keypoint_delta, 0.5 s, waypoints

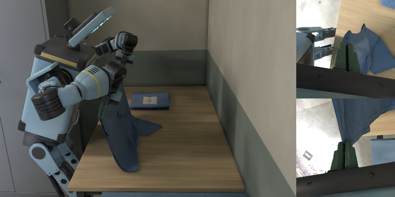R -218 538 1283, -35 93 3, 93 35 -4, 3. L -185 527 1937, -33 94 0, 94 33 -5, 2. Base. Camera 831, -1 34 94, 100 3 0

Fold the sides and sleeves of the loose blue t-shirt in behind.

R501498495504501499495498499 L500500504495498501504501501 B499500500
